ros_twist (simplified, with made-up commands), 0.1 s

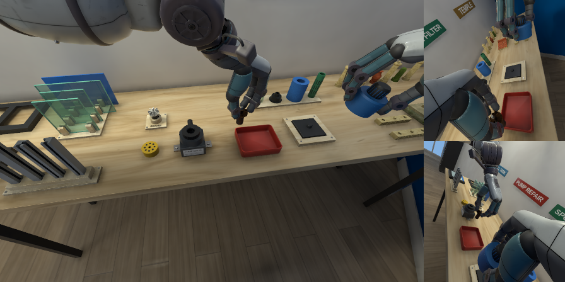R 579 -307 1045, 9 19 -98, 40 89 21, 49, tips 22 22 153, 30 93 155, 6 91 155. L 596 -49 993, -1 1 -100, -70 72 1, 25, tips 22 -34 153, 30 -80 154, 6 -80 154. Camera 245 5 1266, 65 4 -75, 7 -100 0

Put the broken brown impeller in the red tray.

right_twist: {linear: {x: 0.000, y: -0.002, z: 0.000}, angular: {x: 0.00, y: 0.00, z: 0.00}}
right_gripper: {position: 0.034}
right_thumb: {thumb_x: 0.000, thumb_y: 0.000, thumb_z: 0.000}
right_index: {index_x: 0.000, index_y: 0.000, index_z: 0.000}
right_middle: {middle_x: 0.000, middle_y: 0.000, middle_z: 0.000}
left_twist: {linear: {x: 0.026, y: -0.167, z: -0.086}, angular: {x: 0.00, y: 0.00, z: 0.00}}
left_gripper: {position: 0.010}
left_thumb: {thumb_x: 0.000, thumb_y: 0.000, thumb_z: 0.000}
left_index: {index_x: 0.000, index_y: 0.000, index_z: 0.000}
left_middle: {middle_x: 0.000, middle_y: 0.000, middle_z: 0.000}
